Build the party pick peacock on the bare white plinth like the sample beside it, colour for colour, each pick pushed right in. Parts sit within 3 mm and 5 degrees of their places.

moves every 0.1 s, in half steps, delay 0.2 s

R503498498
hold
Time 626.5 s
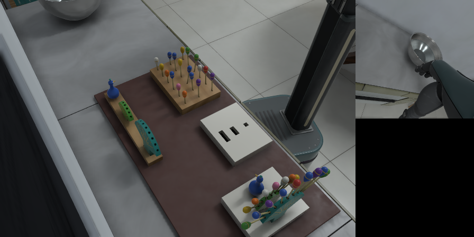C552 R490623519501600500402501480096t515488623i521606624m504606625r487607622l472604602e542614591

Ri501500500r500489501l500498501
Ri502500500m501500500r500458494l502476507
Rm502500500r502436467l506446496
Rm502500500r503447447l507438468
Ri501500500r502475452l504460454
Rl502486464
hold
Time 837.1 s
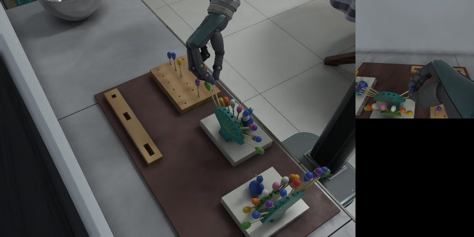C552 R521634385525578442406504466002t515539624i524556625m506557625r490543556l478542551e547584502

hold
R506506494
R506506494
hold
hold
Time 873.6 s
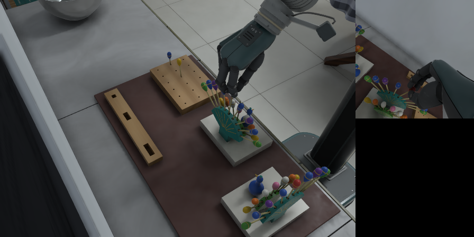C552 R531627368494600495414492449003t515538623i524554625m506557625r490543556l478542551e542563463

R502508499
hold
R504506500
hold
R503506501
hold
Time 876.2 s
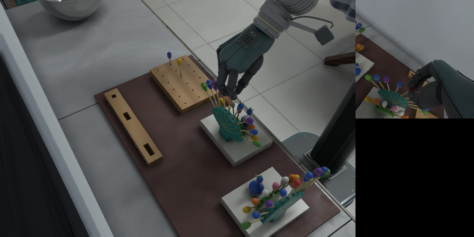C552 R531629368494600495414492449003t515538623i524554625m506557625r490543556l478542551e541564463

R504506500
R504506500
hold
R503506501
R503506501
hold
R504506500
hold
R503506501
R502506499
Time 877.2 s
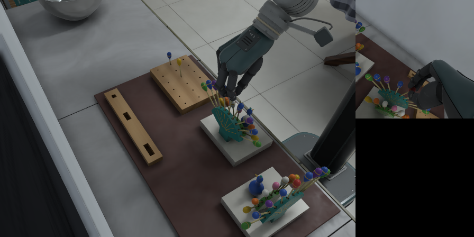C552 R531630368494600495414492449003t515537623i523554625m506557624r490543556l478542551e541564463

hold
R504508500
hold
hold
R503508501
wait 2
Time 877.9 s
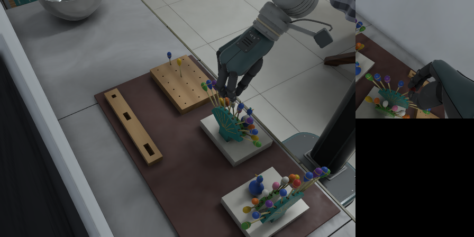C552 R531630368494600495414492449003t515537623i523554625m506556624r490543556l478542551e541564462

R502508499
hold
hold
hold
R504506500
hold
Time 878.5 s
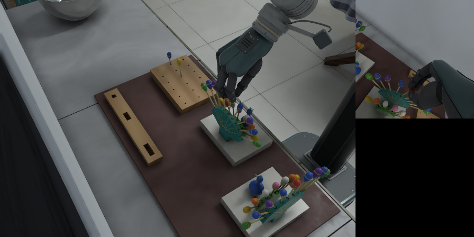C552 R531631368494600495414492449003t515537623i523554625m506556624r490543556l478542551e541565462

hold
R503506501
Rt501510497i499495498m500494497
R503504501t500503499i500498499m500498499
R503502501t500499500i500501500m500501500
Rt500499500i500501500m500501500
Rt500498500i499502500m500502500
Rt500498500i500502500m500502500
R504500500t500498500i500503500m500503500
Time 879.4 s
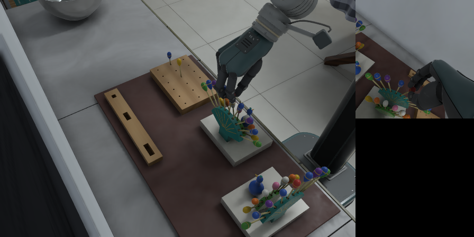C552 R531631368494600495414493449006t515535624i524556625m506558625r490543556l478542551e541565462

R504496500i500502500
R503488501i500504500r500499502l500499501
R504476502r500497503l501497503e506486506
R505466504t501499501m500501501r500499505l500498505e508482509
R509458520502500499500t501498501r500499503l500499503e510482526
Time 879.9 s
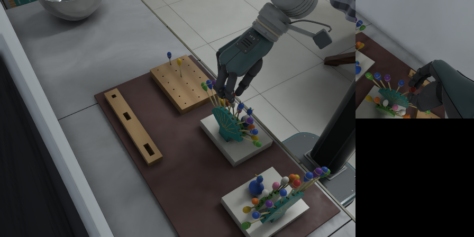C552 R531630368494600495414493449012t514533624i523559625m506561625r490543556l478542551e541565463

R513456543t500495501i500504501m500504501r500500502l500500502e512486549
R513456564502500496500t500490500i500509500m500509500r500501504l501500502e515490567
R516460576505500493500i500510500m500509500r500500504e519494577
R517464578507500492500t500493500
R517466573507500492500m500503500l500500502
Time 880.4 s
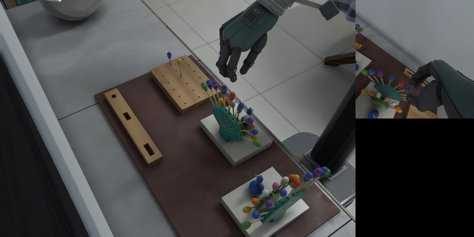C552 R533620377496600496414494449022t515529625i523565626m506565626r490541561l478539556e544560473

R514472561r500499501
R510480545r500499501l500500502
R507490524r500499501
hold
hold
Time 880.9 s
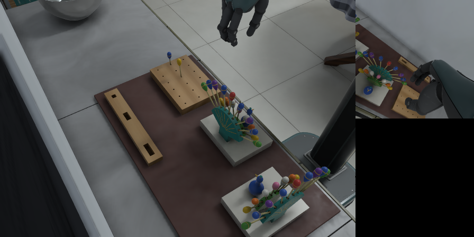C552 R536612395501600499414501448035t515522625i523572625m506572625r490540565l479539559e549561490

hold
hold
hold
hold
hold
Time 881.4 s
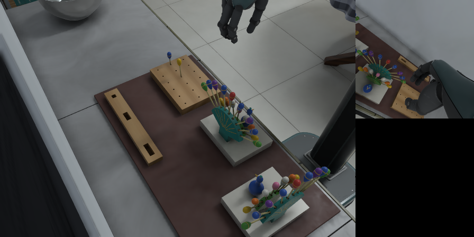C552 R536612396501600500414501448036t515521625i523572625m506572625r490540566l479539559e549561491

hold
hold
hold
hold
hold
